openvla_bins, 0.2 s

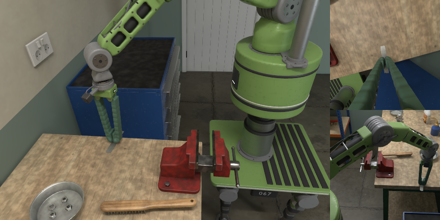R -193 99 940, 4 82 57, -96 -12 25, 0. Camera 646, -5 -81 -58

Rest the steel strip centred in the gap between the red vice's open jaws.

131 117 134 110 126 131 76
